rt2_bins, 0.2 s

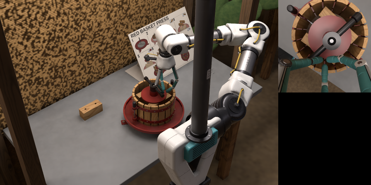R 417 -238 209, 0 0 -100, 15 -99 0, 10, tips 0 -11 199, 10 6 200, -10 6 200. Base. Camera -600 707 1422, 59 -46 -66, -63 -78 -1

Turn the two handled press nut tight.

0 128 128 128 128 128 128 239 128 128 128 128 128 128 128 128 128 128 128 128
